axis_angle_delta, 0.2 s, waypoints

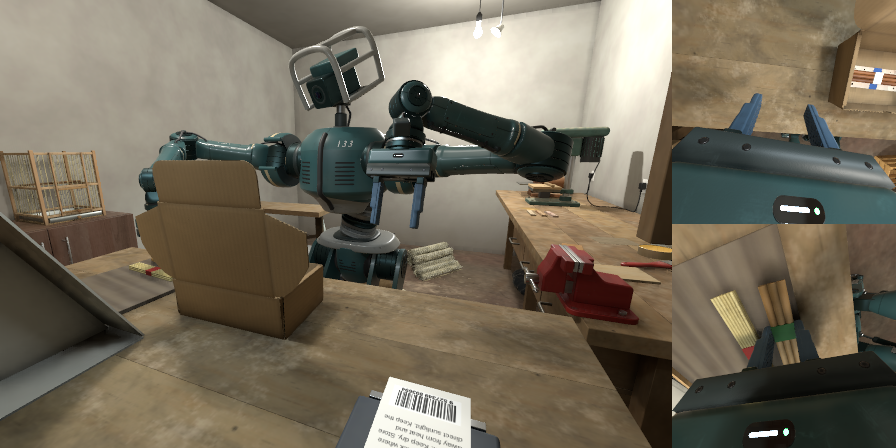R 440 -302 27, -1 -1 -100, -100 7 1, 29. L 396 298 183, 31 0 -95, -1 -100 -1, 59. Base. Camera 907 464 298, -85 -47 -23, -48 88 -1

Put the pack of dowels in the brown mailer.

right position: 0.2 0.0 3.8; rotation: 0.35 -0.92 -0.16 0.2; gripper: 2.2
left position: 0.0 0.0 0.0
base: 0.0 0.0 0.0
